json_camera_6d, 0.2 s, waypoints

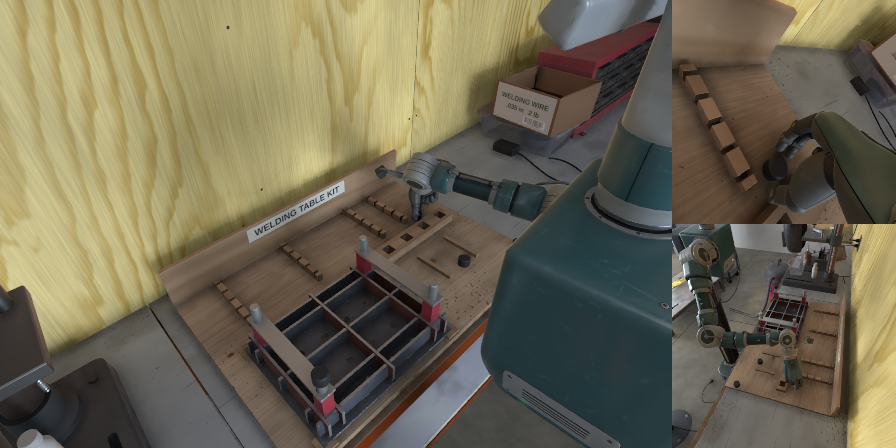R 233 -37 1171, 6 78 62, 32 -60 73, 38, tips 15 20 124, 24 73 125, 6 72 126, -10 40 66, -22 39 59. Base. Camera 749, -6 -78 -62
{"arm": {"position": [0.233, -0.037, 1.171], "rotation": [-0.945, -0.153, 0.289, 0.321, -0.601, 0.732], "gripper": 0.038, "thumb": [0.015, 0.020, 0.124], "index": [0.024, 0.073, 0.125], "middle": [0.006, 0.072, 0.126], "ring": [-0.010, 0.040, 0.066], "little": [-0.022, 0.039, 0.059]}, "base": [0.000, 0.000, 0.000]}

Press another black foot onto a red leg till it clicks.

{"arm": {"position": [0.234, -0.033, 1.175], "rotation": [-0.945, -0.153, 0.289, 0.322, -0.602, 0.731], "gripper": 0.029, "thumb": [0.015, 0.024, 0.124], "index": [0.024, 0.068, 0.125], "middle": [0.006, 0.066, 0.126], "ring": [-0.010, 0.040, 0.065], "little": [-0.021, 0.039, 0.059]}, "base": [0.000, 0.000, 0.000]}
